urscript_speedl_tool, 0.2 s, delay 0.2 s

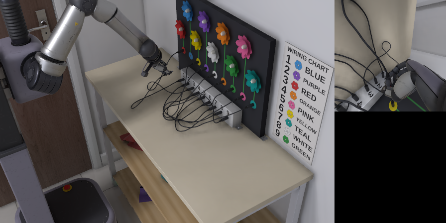R -45 896 1396, 69 73 3, -42 36 83, 2, tips 14 27 90, 16 47 92, 6 38 53, -8 37 46. Base. Camera 1013, -3 62 79, 100 6 0

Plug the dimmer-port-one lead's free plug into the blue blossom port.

speedl(in_tool([-0.049, 0.005, 0.057, 0.00, 0.00, 0.00]), a=5)
rq_move(255)
set_thumb([0.005, 0.015, -0.005])
set_index([0.003, -0.010, -0.005])
set_middle([0.000, 0.000, 0.000])
set_ring([0.000, 0.000, 0.000])
set_base([0.000, 0.000, 0.00])
